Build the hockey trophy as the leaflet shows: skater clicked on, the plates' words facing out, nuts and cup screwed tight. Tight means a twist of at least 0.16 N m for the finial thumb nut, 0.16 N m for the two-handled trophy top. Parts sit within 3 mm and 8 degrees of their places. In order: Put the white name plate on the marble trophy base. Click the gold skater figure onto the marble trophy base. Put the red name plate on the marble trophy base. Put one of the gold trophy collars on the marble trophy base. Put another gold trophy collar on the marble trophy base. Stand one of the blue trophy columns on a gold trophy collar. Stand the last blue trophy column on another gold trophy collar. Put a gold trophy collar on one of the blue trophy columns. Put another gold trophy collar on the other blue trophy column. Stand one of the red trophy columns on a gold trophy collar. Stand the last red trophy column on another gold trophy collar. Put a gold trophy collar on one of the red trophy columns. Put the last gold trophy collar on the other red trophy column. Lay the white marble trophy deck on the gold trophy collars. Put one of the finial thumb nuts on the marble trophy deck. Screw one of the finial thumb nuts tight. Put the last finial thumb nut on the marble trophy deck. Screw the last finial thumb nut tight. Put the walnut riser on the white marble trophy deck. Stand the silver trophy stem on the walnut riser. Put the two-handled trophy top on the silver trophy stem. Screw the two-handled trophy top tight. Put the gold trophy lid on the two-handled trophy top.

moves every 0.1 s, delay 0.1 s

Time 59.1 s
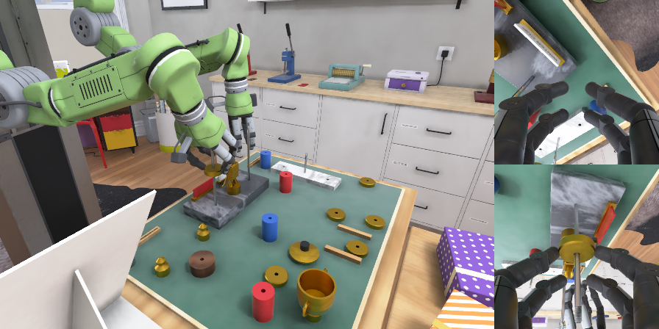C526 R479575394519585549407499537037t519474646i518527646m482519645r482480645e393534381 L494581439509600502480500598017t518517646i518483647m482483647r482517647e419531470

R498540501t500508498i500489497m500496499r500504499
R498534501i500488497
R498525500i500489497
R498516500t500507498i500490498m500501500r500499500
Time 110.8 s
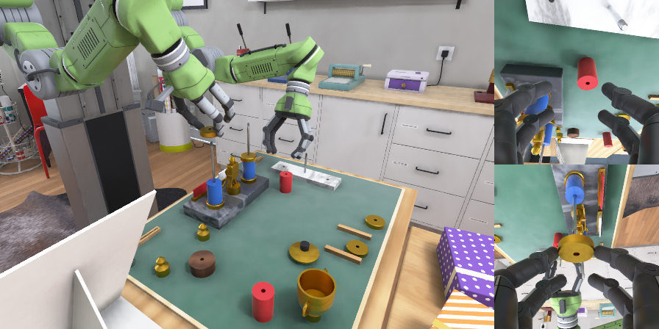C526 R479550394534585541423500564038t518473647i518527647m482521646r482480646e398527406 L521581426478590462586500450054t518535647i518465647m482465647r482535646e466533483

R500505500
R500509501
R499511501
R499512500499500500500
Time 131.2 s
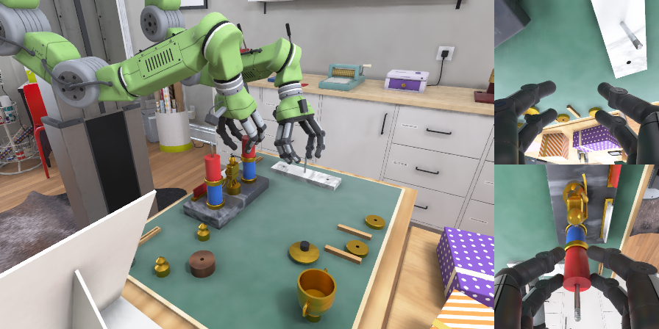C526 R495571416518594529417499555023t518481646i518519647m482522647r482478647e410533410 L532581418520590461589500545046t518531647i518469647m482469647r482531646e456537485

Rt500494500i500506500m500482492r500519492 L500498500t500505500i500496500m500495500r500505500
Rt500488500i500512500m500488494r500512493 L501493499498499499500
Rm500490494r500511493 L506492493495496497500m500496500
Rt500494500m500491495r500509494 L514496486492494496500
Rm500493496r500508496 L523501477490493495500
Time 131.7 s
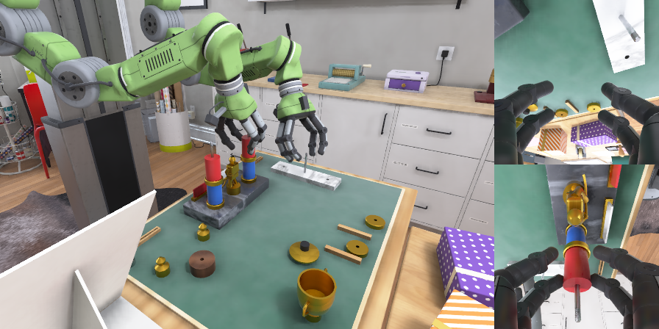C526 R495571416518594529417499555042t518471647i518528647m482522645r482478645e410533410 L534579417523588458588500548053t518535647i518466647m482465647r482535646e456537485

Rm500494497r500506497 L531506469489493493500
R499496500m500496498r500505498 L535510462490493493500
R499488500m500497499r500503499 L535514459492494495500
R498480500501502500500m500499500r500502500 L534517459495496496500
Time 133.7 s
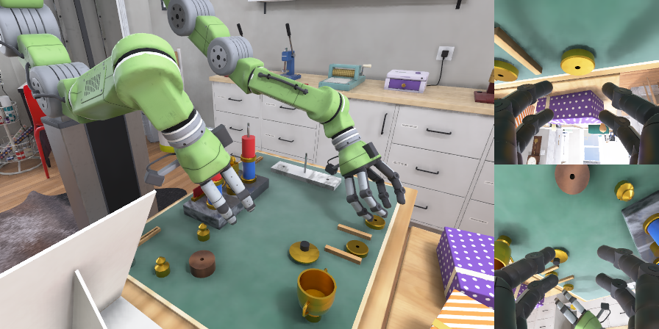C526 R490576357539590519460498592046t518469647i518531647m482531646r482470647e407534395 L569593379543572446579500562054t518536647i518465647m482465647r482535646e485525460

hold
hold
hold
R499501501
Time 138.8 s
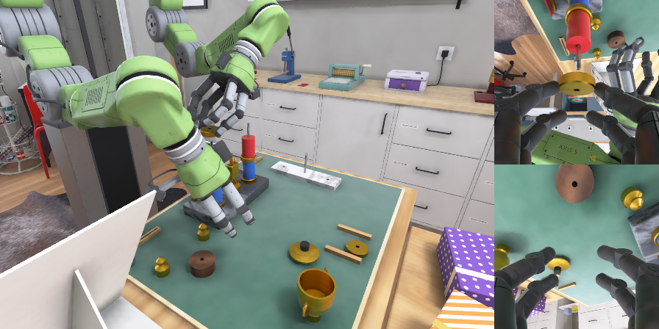C526 R490581356540590518461499592046t518469647i518531647m482531646r482470647e406535395 L476549389450572452570500428037t518526647i518474647m482481645r482520645e459529475

hold
L500503501
R500501501 L501506500
L501509500
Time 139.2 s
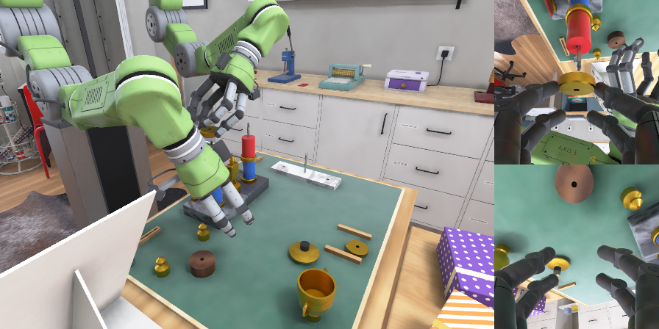C526 R489581356540590518461499592046t518469647i518531647m482531646r482470647e406535395 L476550390450572452570500428037t518526647i518473647m482480646r482520645e459529475

L500512501
L499513501499500499500
L499513501
L499510501
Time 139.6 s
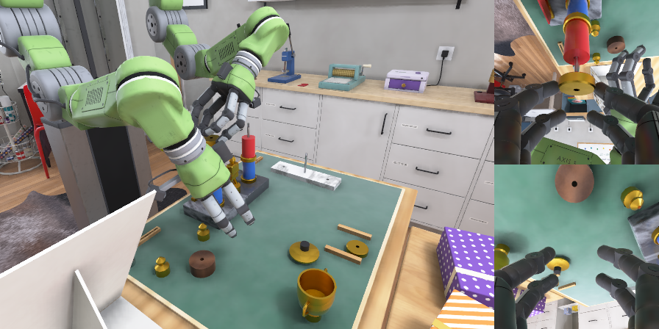C526 R490581356540590518461499592046t518469647i518531647m482531646r482470647e406535395 L476555389450572452570500428037t518526647i518473647m482480646r482520645e458531475

hold
hold
hold
L499508501
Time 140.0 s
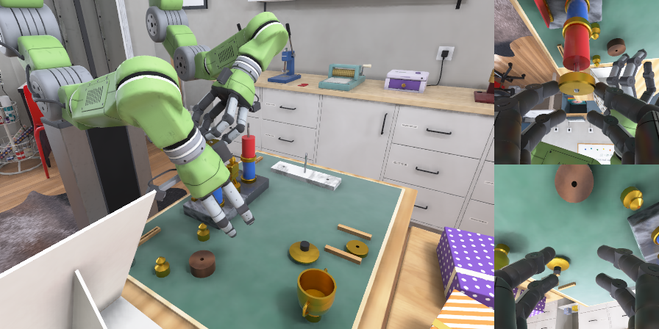C526 R490581356540590518461499592046t518469647i518531647m482531646r482470647e406535395 L476556389450572451570500428037t518526647i518473647m482480646r482520645e458532476

L499515501
L499514501
L500510501
hold
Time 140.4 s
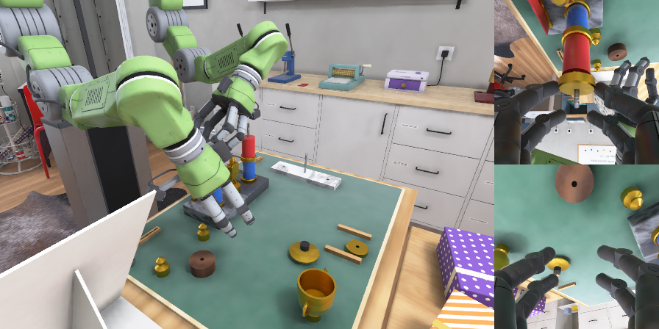C526 R490581356540590518461499592046t518469647i518531647m482531646r482470647e406535395 L476561389450572451570500428037t518526647i518473647m482480646r482520645e457533476

L499502502
hold
hold
Rt500497500i500502500m500503500r500497500 Lt500496499i500505499
Rt500495500i500504500m500505500r500495500 Lt500499500i500502500
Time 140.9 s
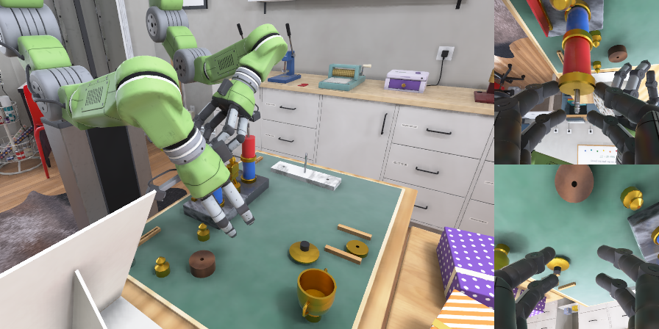C526 R490581356540590518461499592047t518469647i518531647m482531646r482469647e406535395 L476562390451572451570500428037t518526647i518473647m482480646r482520645e457534477

Rt500496500 Lt500501500i500499500
Lt500501500i500499500m500498500r500502500
Lt500502500i500498500m500497500r500503500
Lt500502500i500497500m500496500r500504500
Lt500505500i500495500m500492501r500507501
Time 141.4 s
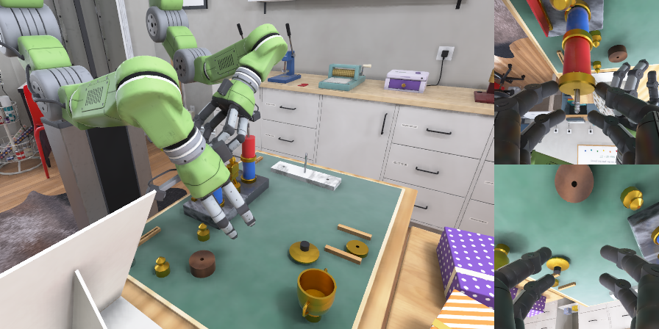C526 R490581356540590518461499592054t518465647i518535647m482535646r482465647e406535395 L476562390450572451570500428040t518528647i518472647m482479646r482522645e457534477

Lt500507499i500493499m500488500r500510501
Li500495499m500490500r500509501
Lt500503500r500507501
Lm500497501
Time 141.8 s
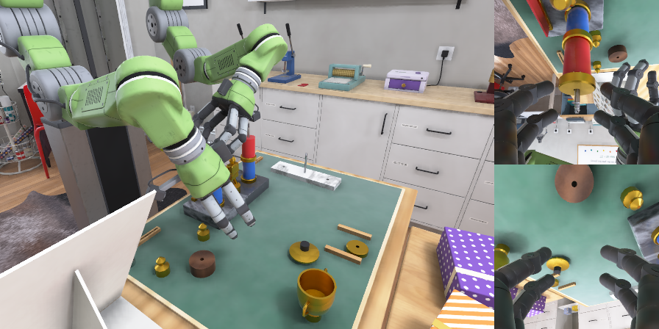C526 R490581356540590518461499592054t518465647i518535647m482535646r482465647e406535395 L476562390450572451570500428053t518535646i518466647m482468646r482531646e457534477

hold
Lt500499500
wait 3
L501500502
L506496507
L513490514
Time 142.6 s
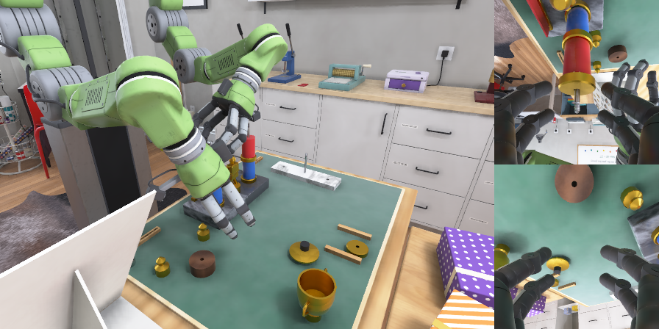C526 R490581356540590518461499592054t518465647i518535647m482535646r482465647e406535395 L476562390451572451570500428054t518535647i518465647m482465647r482534647e457533477

L523484522501499500500
L532480529502499499500
L540478532503498497500
L546479532504497496500
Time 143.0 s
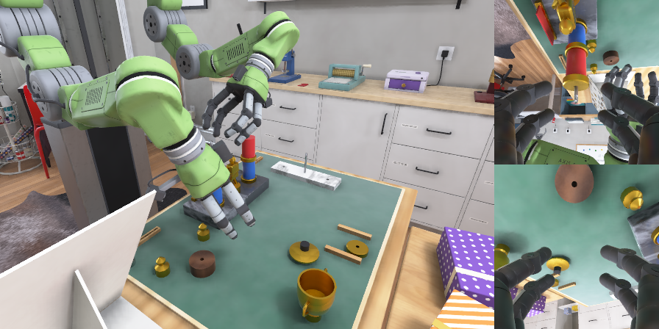C526 R490581356540590518461499592054t518465647i518535647m482535646r482465647e406535395 L486555399452573452571500429054t518535647i518465647m482465647r482534647e460530478

L549484532505496495500
Re501500499 L550492532507494494500e519476502
L546508533510490492500e512486504
L539523533512486490500e503501506
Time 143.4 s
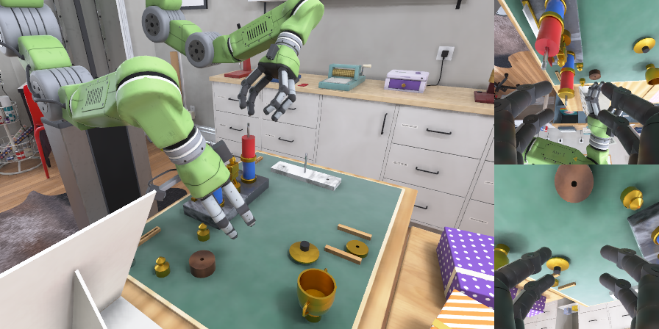C526 R490581356540590518461499592054t518465647i518535647m482535646r482465647e406535395 L507548413460579454575500434054t518535647i518465647m482465647r482534647e468521480

Re501501499 L528536526511487491500e499516505
L518541518508491494500
L509537510505495496500
L503529503
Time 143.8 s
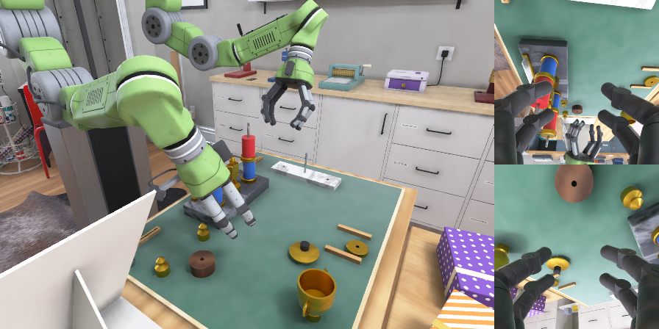C526 R490581356540590517461500592054t518465647i518535647m482535646r482465647e406536395 L520562425476589461585500448054t518535647i518465646m482465647r482534647e468526482

L499517500
hold
hold
L499501501
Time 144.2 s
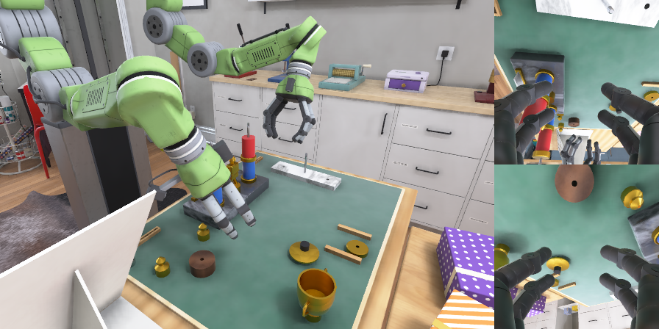C526 R490581356540590518461499592054t518465647i518535647m482535646r482465647e406536395 L521570426478590463586500449054t518535647i518465646m482465647r482534647e467530483

B500500501
B500500507
B500500519
B501500533
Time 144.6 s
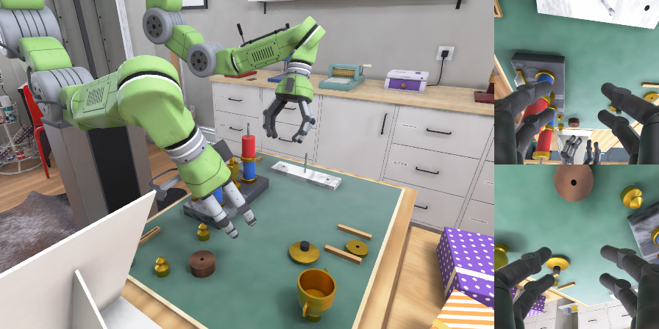C526 R490581357540590518460499592054t518465647i518535647m482535646r482465647e407536395 L521570427479590463587500450054t518535647i518465647m482465647r482534647e467530483

B501500545
B501501555
B501501563
B501501570
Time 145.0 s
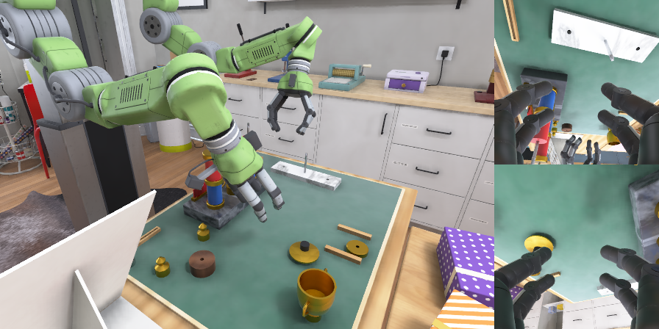C526 R504581370537590523449499586054t518465647i518535647m482535646r482465647e416536397 L526570443484590460592500462054t518535647i518465646m482465647r482534647e464530492

B501500574
B501500575
B501500573
B501501568
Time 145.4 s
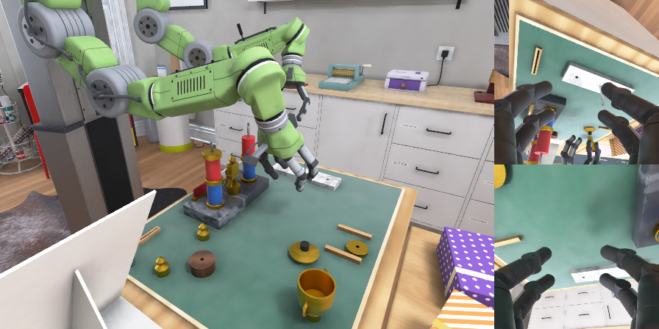C526 R523581396531590530431499572054t518465647i518535647m482535646r482465647e431536403 L528570472493590457598500483054t518535647i518465646m482465647r482534647e457530506

B500501561
B500501553
B501500542
B501500529
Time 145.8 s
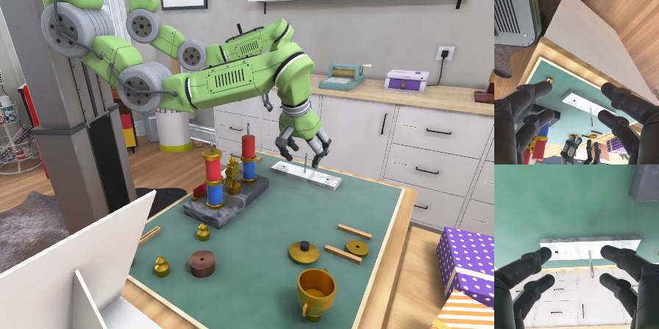C526 R534581422525590536419499558054t518465647i518535647m482535646r482465647e443536411 L525570497501590457600500502054t518535647i518465646m482465647r482534647e449530517

B500500515
hold
hold
hold
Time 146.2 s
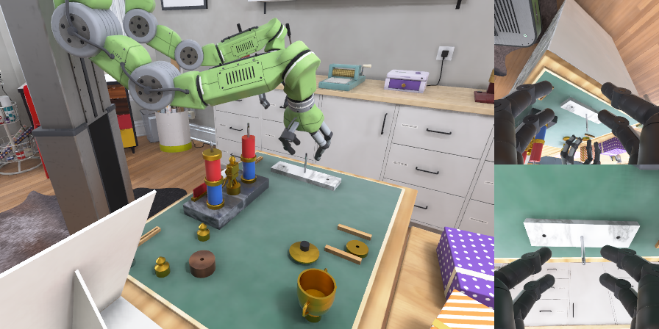C526 R537581429523590537415499553054t518465647i518535647m482535646r482465647e446536414 L523570504503590457600500507054t518535647i518465646m482465647r482534647e446530520

hold
hold
R500497498500501500500
R500494494501502499500
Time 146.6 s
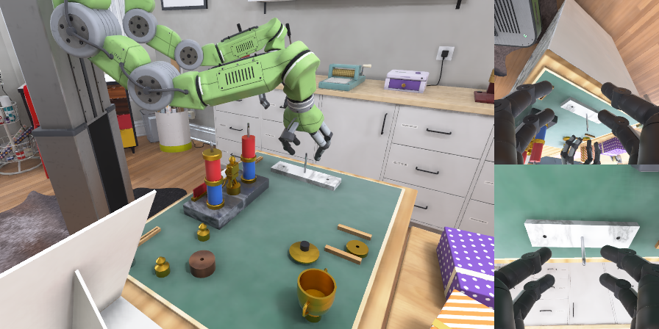C526 R537581429523590537416499553054t518465647i518535647m482535646r482465647e446536414 L523570504503590457600500507054t518535647i518465647m482465647r482534647e446530520

R502496483501502499500
R505502471501502500500
R509506458501502499500
R511507448
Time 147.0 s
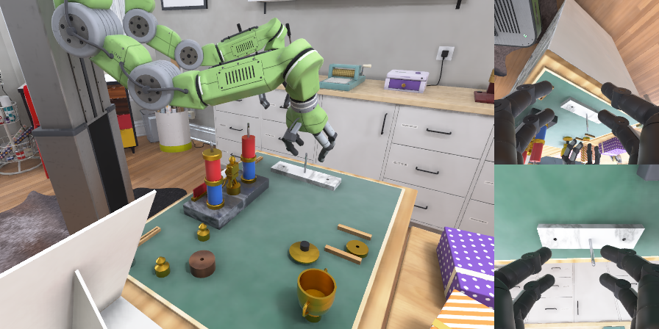C526 R538580422524589538417499556054t518465647i518535647m482535646r482465647e448535412 L523570504503590457600500507054t518535647i518465646m482465647r482534647e446530520

R512508444500501499500
R512509444500502499500
R511509444501503499500
R510509444501505498500
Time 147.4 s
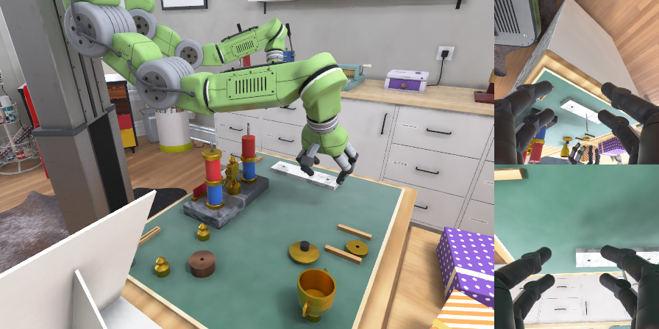C526 R545583399526589539418499557054t518465647i518535647m482535646r482465647e456532402 L523570504503590457600500507054t518535647i518465646m482465647r482534647e446530520

R510511444500508498500
R509513446500510498500
R508514452501513497500
R506514461501516497500
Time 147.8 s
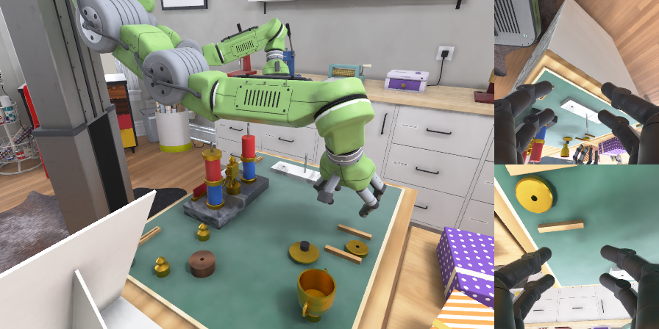C526 R550588375531587538424499565054t518465647i518535647m482535646r482465647e464526389 L523570504503590457600500507054t518535647i518465646m482465647r482534647e446530520

R503513475500513497500
R501510487499509498500
R500506496
hold
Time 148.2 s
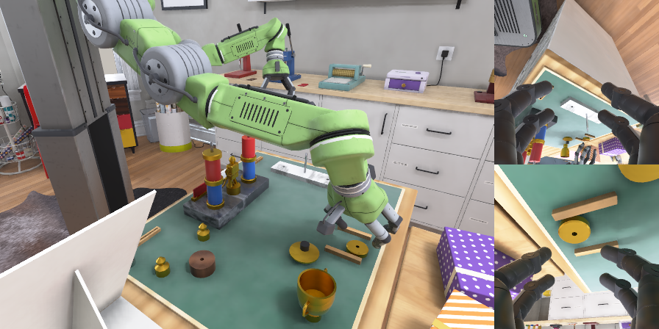C526 R553594362541585534437499578054t518465647i518535647m482535646r482465647e465525384 L523570504503590457600500507054t518535647i518465646m482465647r482534647e446530520

hold
R499500501
R499500500
hold
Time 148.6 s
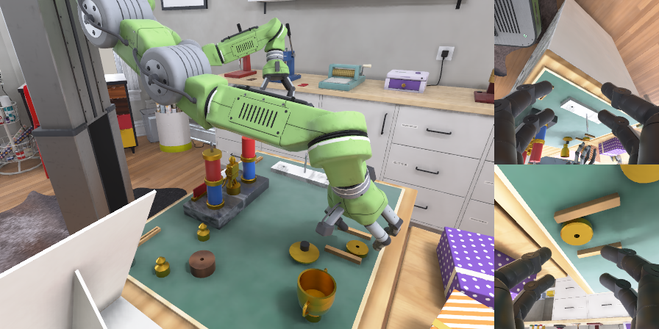C526 R553594362541585532438500578054t518465647i518535647m482535646r482465647e465525384 L523570504503590457600500507054t518535647i518465646m482465647r482534647e446530520

R499502501
R499506502501501499500
R500510503
R499512502
R499512501
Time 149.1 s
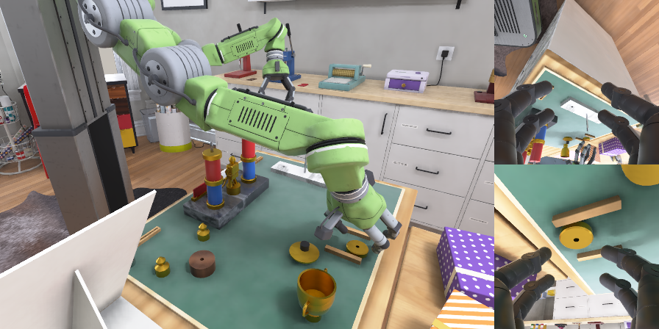C526 R553596362542584533439500579054t518465647i518535647m482535646r482465647e465525384 L523570504503590457600500507054t518535647i518465646m482465647r482534647e446530520

R499512500
R499508500
hold
R499501501
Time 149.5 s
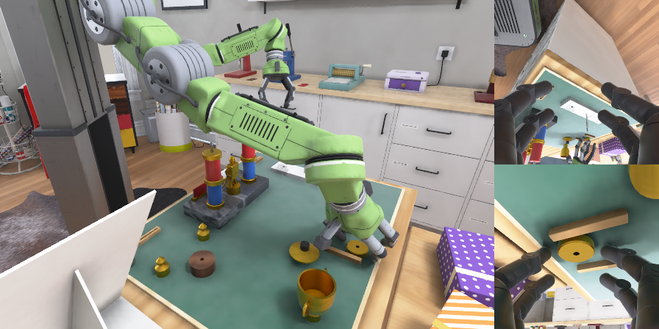C526 R553601362542584533439500579055t518465647i518535647m482535646r482465647e466525383 L523570504503590457600500507054t518535647i518465646m482465647r482534647e446530520

hold
hold
R500501501499499500500t500506500i500495500m500495500r500506500 L499496501500497500500
Rt500511500i500489500m500489500r500511500 L500492502500494500500
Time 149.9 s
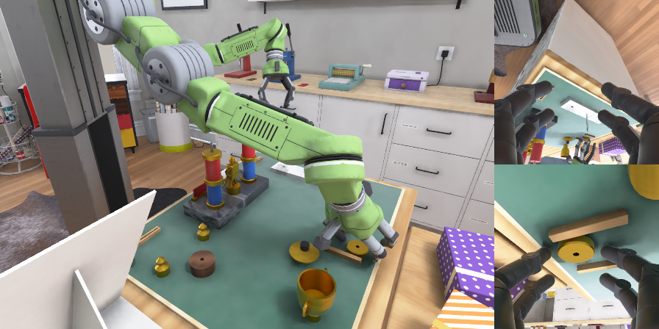C526 R553601362542584533439500579055t518465647i518535647m482535646r482465647e466525383 L523570504503590457600500507054t518535647i518465646m482465647r482534647e446530520

Rt500503499i500494499m500495499r500506499 L505497509499490500500
Rt500511497i500481496m500483496r500517496 L512506516498487500500
Rt500519494i500469490m500472491r500528490 L519514524498482500500
R500499501t500525491i500465486m500467487r500532486 L523518530499479499500
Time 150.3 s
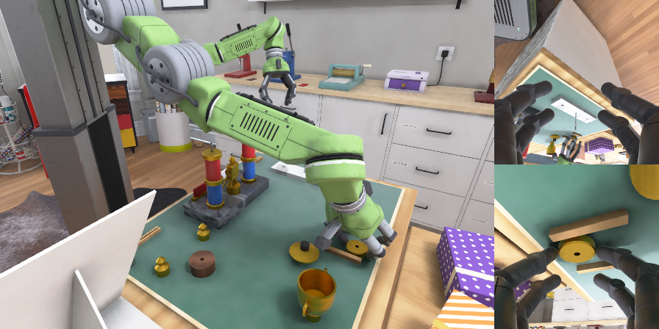C526 R553601362542585533438500579040t518472646i518528646m482526645r482475646e466524383 L526569507509590457598500521054t518535647i518465646m482465647r482534647e446530521

R499489501500502500500t500521493i500470489m500481492r500518492 L522520530501480499500
R499478502500505500500t500517495i500477493m500498500r500501501 L518519525502483500500
R497470509500510500500t500510498i500486497m500507504r500493504 L511518516502487500500
R496467519500515500500i500487497m500508504r500493504 L503516507501492499500
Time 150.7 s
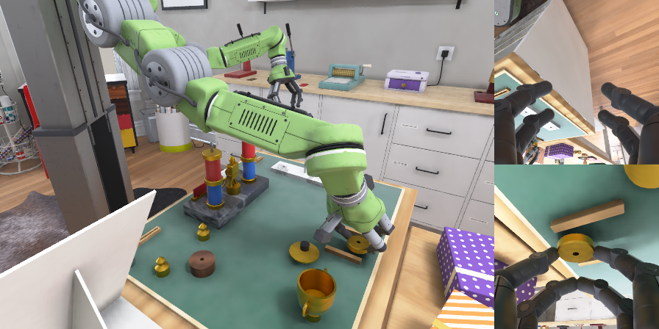C526 R553597362543585531441500581036t518474646i518526646m482506640r482494639e464526385 L535577520520590461588501548054t518535647i518465646m482465647r482534647e448532524

R494468536500521500500t500509498r500493503 L499509503501496499500
R492470551501525500500t500508498i500488497m500505501r500495502
R491473560501526500500r500496501 L499501501
R494475562501526499500t500507499i500490498m500504501r500497501
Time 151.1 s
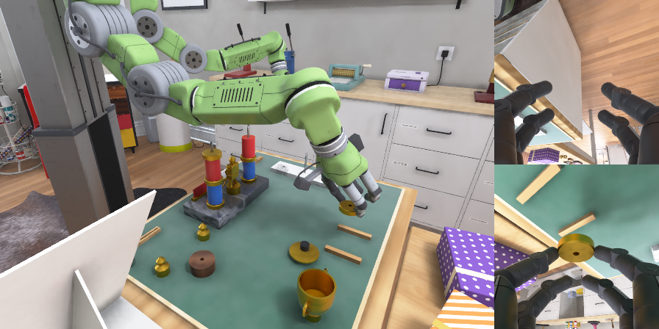C526 R551583376550585517468500595037t518474646i518526646m482514643r482487644e450534400 L537581521523590464584500554054t518535647i518465646m482465647r482534647e448534524

R497476562501526499500r500497501
R499475561501526500500m500502501r500499500
R502474559501526500500t500507498
R505474558500525500500i500490498m500501500r500499500
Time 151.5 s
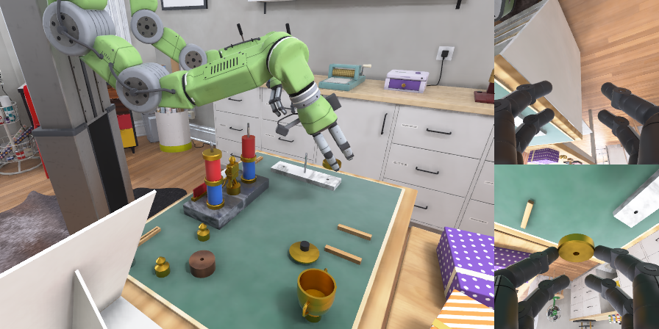C526 R548571402553585496507500600038t518473647i518527647m482517644r482483644e440536414 L537581522524590464584500554054t518535647i518465646m482465647r482534647e448534524

R507476553500522500500t500506498i500491498
R507478546501519500500m500501500e524488520
R504486532501514500500e519490516
R502493518501508500500t500508498i500489497m500499500r500501500e512493510
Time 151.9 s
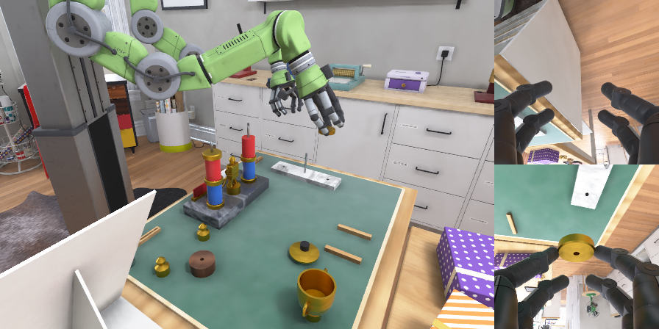C526 R550560424549584478540500592038t518473647i518527647m482518644r482483644e447531423 L537581522524590464584500554054t518535647i518465646m482465647r482534647e448534524

R500498508501504500500i500488497m500497500r500502500e506496505
Rt500509498i500487497m500497499e502499502
hold
Rt500508498i500489497m500501500
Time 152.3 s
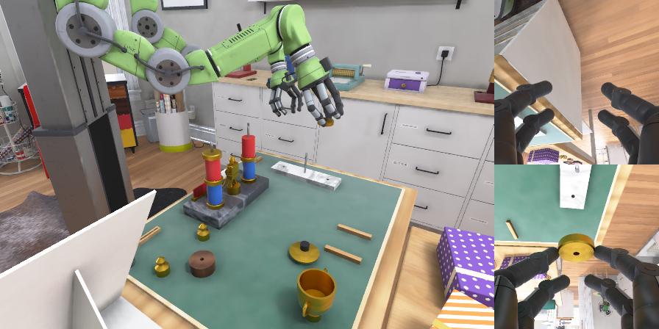C526 R551558430547585475548500588037t518474647i518527647m482516644r482484644e450530426 L537581522524590464584500554054t518535647i518465646m482465647r482534647e448534524

Rt500507498i500490498r500498500
Rt500506498i500491498m500503501
R500501499m500503501r500497501
hold
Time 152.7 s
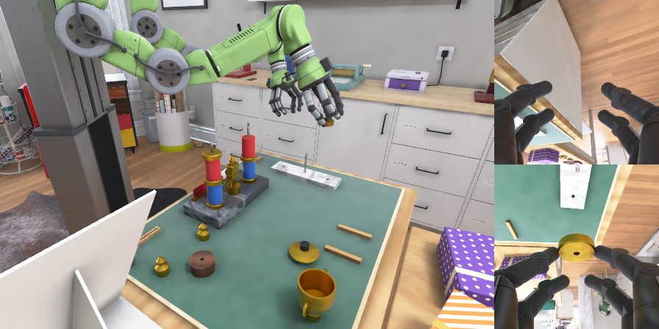C526 R551559429547585475547500588038t518474647i518527647m482517644r482483644e450530426 L537581522524590464584500554054t518535647i518465646m482465647r482534647e448534524

Rt500507499i500489498m500499500r500501500
R499500499t500508498i500488497m500497499r500503499
Ri500487497
Ri500488497r500501499
Rt500507498i500490497m500501500r500499500 B499501496
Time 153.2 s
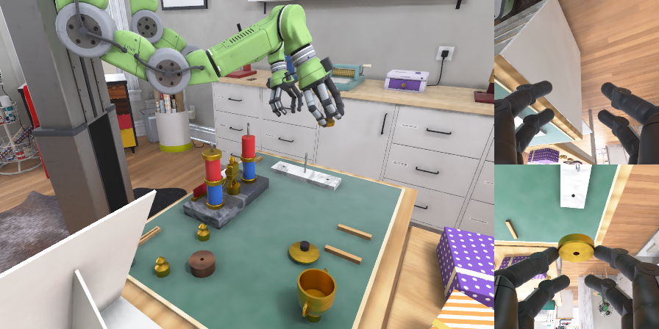C526 R551558429547585475547500588037t518474647i518527647m482516644r482484644e450530426 L537581522524590464584500554054t518535647i518465646m482465647r482534647e448534524

Ri500491498m500502501r500498501 B495503483
Rt500506499r500498501 B489506465
B484508450
B482510440
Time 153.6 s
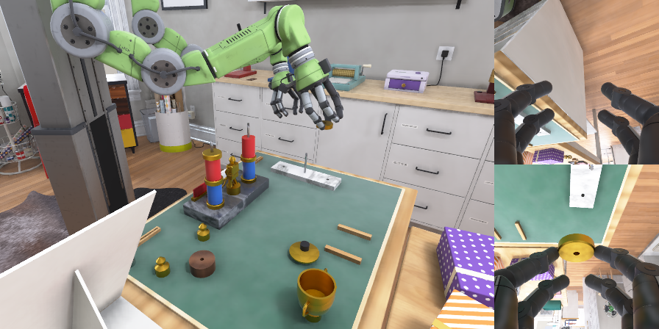C526 R547559422545585472552500585038t518474647i518527647m482517645r482483645e446530424 L538581515521590462587500550054t518535647i518465646m482465647r482534647e448534523

Rm500501500r500499500 B481511437
Ri500492498 B482511441
Rt500505498m500502500r500498500 B485509451
B490506465
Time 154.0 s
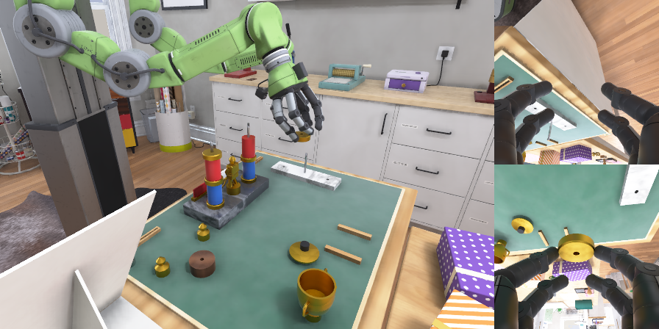C526 R528558401540585465567500575038t518473647i518527647m482518645r482482645e430530421 L535581494515590459594500533054t518535647i518465646m482465647r482534647e450534517

Rt500506498r500499500 B495503483
Rt500508498i500489497m500498499r500503499 B496501488
Rt500511497i500485496m500493498r500507498 B493501478
Ri500484496m500492498r500508498 B487502461
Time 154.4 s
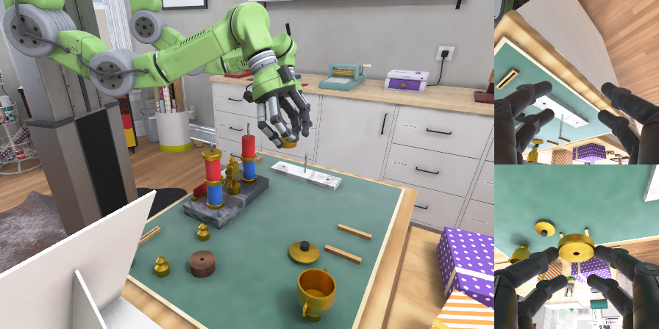C526 R520559393537585462572500569038t518473646i518527647m482519645r482481645e423529420 L535581486511590458597500526054t518535647i518465646m482465647r482534647e451534515

Rm500495499r500505499 B481504447
Rt500509498i500486497m500499500r500501500 B478505439
Rt500506499i500492498m500506502r500494502 B478505437
Rt500504499i499494498m500508502r500491502 B480504443
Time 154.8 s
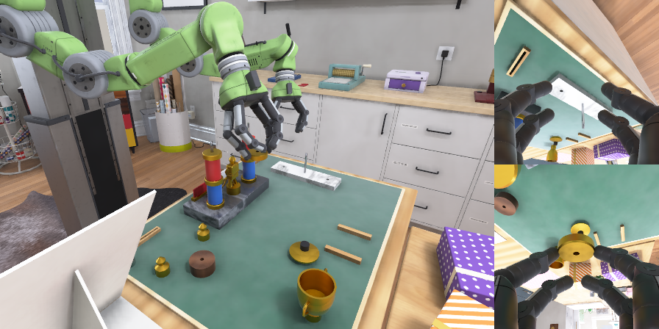C526 R500559377531585457581500558037t518474646i518527647m482513643r482488643e408530419 L528581467505590457599500511054t518535647i518465646m482465647r482534647e449534509

B485503455
B491502470
Ri499493499 B496501488
Rt500505499r500501500
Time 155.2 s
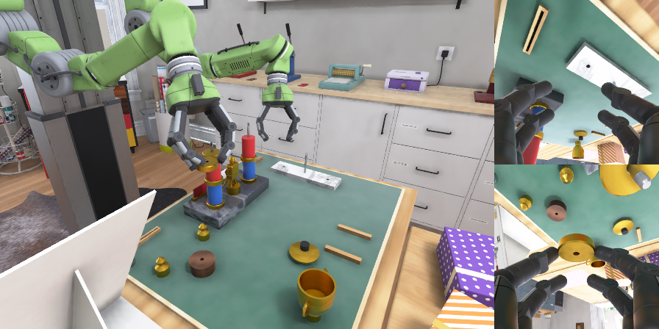C526 R478558366525585453589500546038t518473647i518527646m482520645r482480645e394530420 L519581451499590457600500497054t518535647i518465646m482465647r482534647e447534503

Rt500506499i499491499m500499500r500502500
Ri499491498
hold
Ri499492498
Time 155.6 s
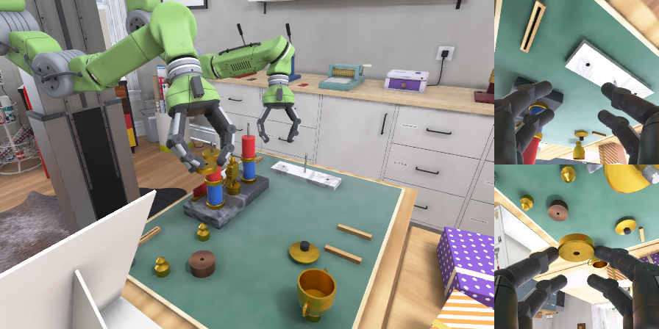C526 R479559366524585453589500546038t518473647i518527647m482520645r482481645e394530420 L519581450499590457600500497054t518535647i518465646m482465647r482534647e447534503

Ri499493498m500501500r500499500
Rt500505498i499493498
hold
Ri499493499
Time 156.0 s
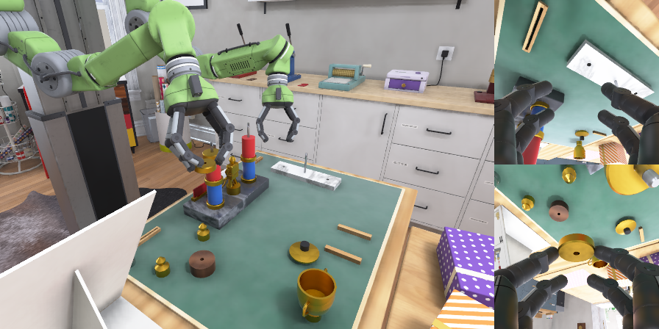C526 R478558366525585453589500546038t518473647i518527647m482520645r482481645e394530420 L519581451499590457600500497054t518535647i518465646m482465647r482534647e447534503

R499499501
R499493503500498500500t500506499i499491498m500499500r500501500
R501488507500496500500i499490498m500498500r500502500
R506486519500495500500
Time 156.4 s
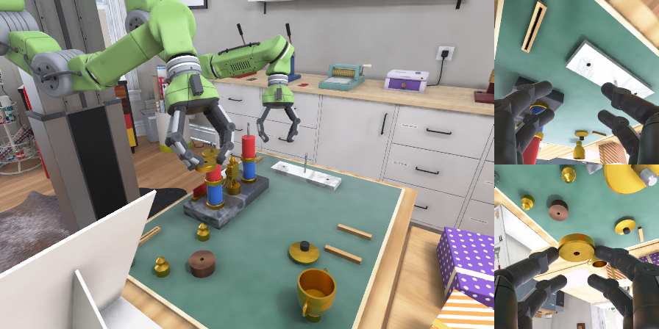C526 R479557367525585453588500547038t518474646i518527647m482520645r482480645e394529420 L519581451499590457600500497054t518535647i518465646m482465647r482534647e447534503

R511486533500495500500i499491498r500501500
R517486545500494500500i499492498m500501500r500499500
R521486553500493500500i499492498m500501500r500499500
R523487556501493500500i499492498
